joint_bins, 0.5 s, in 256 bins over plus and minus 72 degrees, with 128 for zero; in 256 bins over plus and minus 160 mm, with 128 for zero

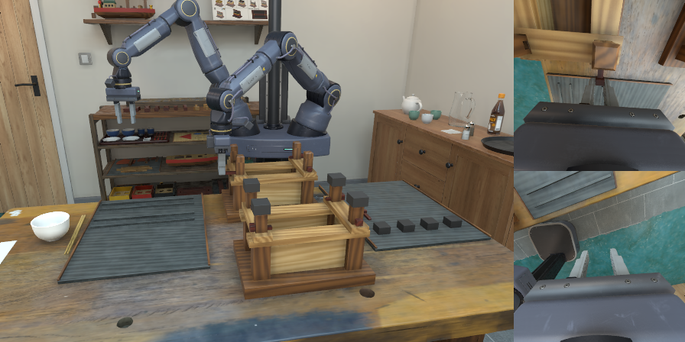R joints 58 6 2 99 -13 59 -51, 248 -554 281, 0 0 -100, -1 -100 0, 40. L joints -48 71 -15 62 0 60 144, 481 -173 170, 0 -2 -100, 98 21 0, 15. Torso joints 569. Base. Camera 1590 -26 562, -94 -3 -34, -3 100 0

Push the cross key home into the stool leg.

128 128 128 128 128 128 128 93 128 127 128 129 128 127 128 153 128 128 128 128
